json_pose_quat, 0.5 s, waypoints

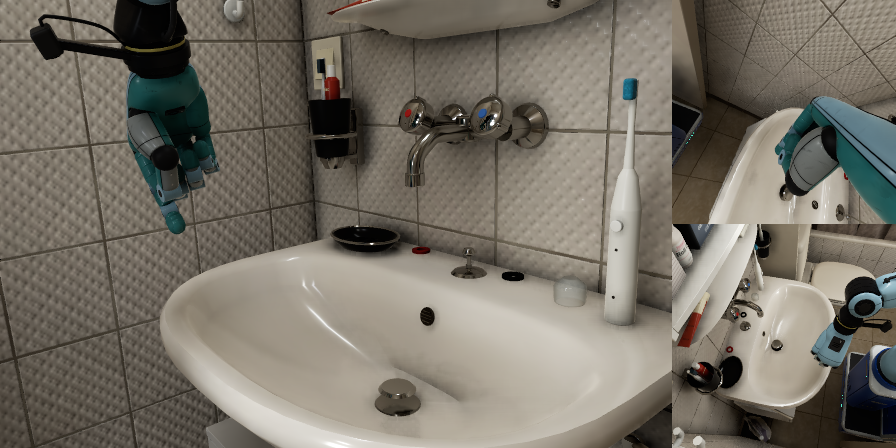R 598 118 122, 7 -30 -95, 22 94 -28, 0, tips 25 53 96, 21 57 148, 7 52 89, -12 48 79, -26 46 71. Camera 379 -487 253, 57 79 -23, 80 -59 -6
{"arm": {"position": [0.598, 0.118, 0.122], "rotation": [0.049, 0.104, 0.983, -0.146], "gripper": 0.000, "thumb": [0.025, 0.053, 0.096], "index": [0.021, 0.057, 0.148], "middle": [0.007, 0.052, 0.089], "ring": [-0.012, 0.048, 0.079], "little": [-0.026, 0.046, 0.071]}}

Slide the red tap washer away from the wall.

{"arm": {"position": [0.684, 0.171, 0.125], "rotation": [0.091, 0.371, 0.924, 0.019], "thumb": [0.025, 0.053, 0.095]}}
